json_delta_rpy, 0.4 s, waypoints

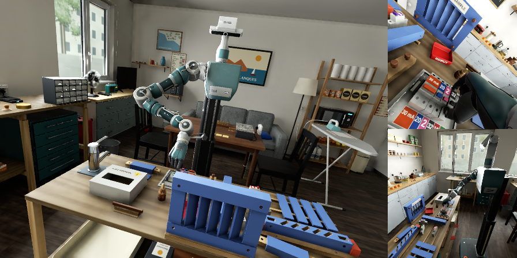R 447 -165 69, 0 -1 -100, 98 -21 0, 25, tips 15 20 124, 15 74 126, 6 45 63, -10 43 56, -22 41 51. Base. Camera 1271 -149 546, -96 3 -29, -1 99 14

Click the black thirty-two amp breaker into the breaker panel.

{"arm": {"position": {"x": 0.0, "y": 1.5, "z": -1.0}, "rotation": {"roll": -1.5, "pitch": 0.1, "yaw": 0.0}, "grip": 0.10, "thumb": {"thumb_x": 2.2, "thumb_y": 16.9, "thumb_z": -3.7}, "index": {"index_x": 2.0, "index_y": -17.3, "index_z": -3.5}, "middle": {"middle_x": 0.0, "middle_y": 0.1, "middle_z": 0.0}, "ring": {"ring_x": -0.2, "ring_y": 0.3, "ring_z": -0.2}, "little": {"little_x": 0.8, "little_y": -0.9, "little_z": 0.6}}, "base": {"forward": 0.0, "left": -0.1, "turn_left": 0.0}}
